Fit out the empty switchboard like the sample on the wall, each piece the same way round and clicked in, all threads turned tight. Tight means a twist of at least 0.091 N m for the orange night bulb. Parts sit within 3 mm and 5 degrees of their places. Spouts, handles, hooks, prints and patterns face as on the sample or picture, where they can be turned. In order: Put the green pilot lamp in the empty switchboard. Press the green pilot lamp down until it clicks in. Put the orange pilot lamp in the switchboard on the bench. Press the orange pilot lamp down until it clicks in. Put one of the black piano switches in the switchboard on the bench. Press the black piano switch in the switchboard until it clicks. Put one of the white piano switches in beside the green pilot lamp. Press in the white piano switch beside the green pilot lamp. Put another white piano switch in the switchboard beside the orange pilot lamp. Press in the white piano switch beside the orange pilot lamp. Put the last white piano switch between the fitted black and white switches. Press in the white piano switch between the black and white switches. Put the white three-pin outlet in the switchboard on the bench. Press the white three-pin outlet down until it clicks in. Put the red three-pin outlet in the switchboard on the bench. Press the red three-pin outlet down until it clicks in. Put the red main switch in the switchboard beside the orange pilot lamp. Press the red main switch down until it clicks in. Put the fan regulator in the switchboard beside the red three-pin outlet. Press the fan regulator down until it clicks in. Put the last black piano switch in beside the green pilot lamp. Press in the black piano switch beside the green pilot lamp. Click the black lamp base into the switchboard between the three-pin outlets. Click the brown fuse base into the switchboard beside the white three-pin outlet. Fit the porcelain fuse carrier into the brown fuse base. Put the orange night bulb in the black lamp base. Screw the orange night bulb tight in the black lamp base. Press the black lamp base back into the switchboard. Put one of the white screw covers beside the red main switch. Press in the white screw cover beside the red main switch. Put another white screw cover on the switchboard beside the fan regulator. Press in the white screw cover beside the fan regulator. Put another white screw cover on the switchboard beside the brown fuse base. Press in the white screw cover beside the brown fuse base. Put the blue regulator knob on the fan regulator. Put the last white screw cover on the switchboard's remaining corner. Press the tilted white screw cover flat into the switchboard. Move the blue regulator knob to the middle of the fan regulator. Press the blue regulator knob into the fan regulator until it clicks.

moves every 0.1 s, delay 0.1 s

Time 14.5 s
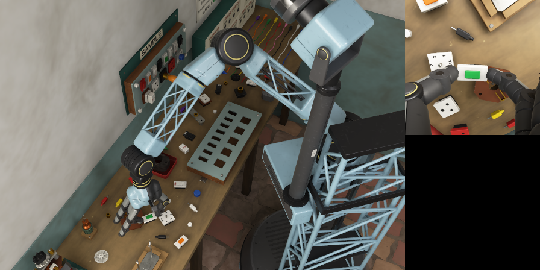C550 R459863470504599487407499464041t500466675i530609670m500531678r470609670e529733542

R535500556500513499500
R534501556500513499500i500497502r500497502
R534501556500514499500e539477527
R535501556500514499500
R535501556500513499500
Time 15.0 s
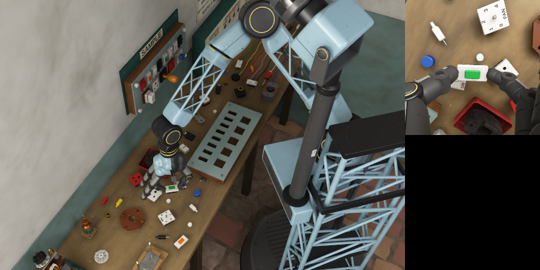C550 R479863500501599486401500489041t500466675i530605672m500531678r470605672e551719557

R534501555500513500500i500500499r500500499
R534501555500513500500
R534501556500513499500i500499500r500499500
R534501556500513499500i500495503r500495503e540487516
R534502556501513499500i500493503r500493503e540488514
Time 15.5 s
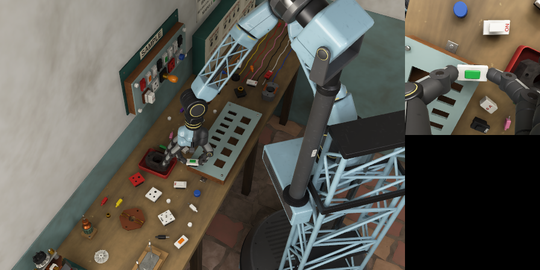C550 R498863530497599485401499514041t500466675i530603673m500531678r470603673e573710566

R535501556501514499500e539489511
R534501555500514499500
R534502555500513500500i500497501r500497501
R532503552501512500500
R529504545501511499500
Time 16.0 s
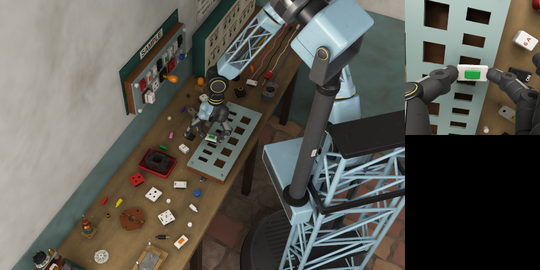C550 R517863560494599487408499539041t500466675i530595676m500531678r470595676e594706571

R520507533501508499500
R512508521500505500500
R505505509
R502502503
R500501500501500499500
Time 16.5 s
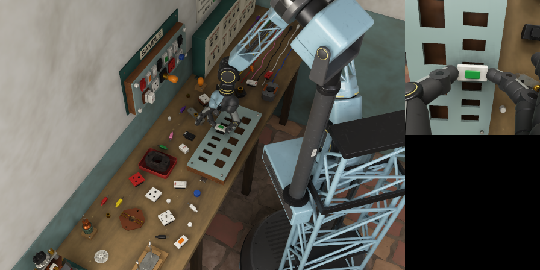C550 R524866570493599487411500546041t500466675i530595676m500531678r470595676e599706574

hold
hold
R499503499
R498505499500501500500
R499508499
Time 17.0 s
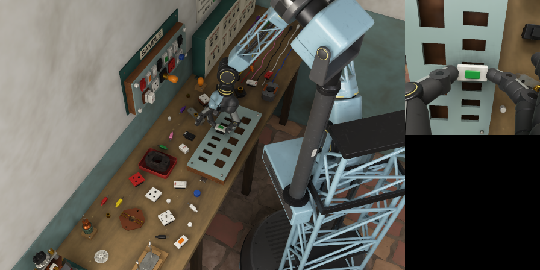C550 R523867569494599488412500547041t500466675i530595676m500531678r470595676e597706574

R500509500
R500506500
hold
hold
hold
Rt500518495m500472490
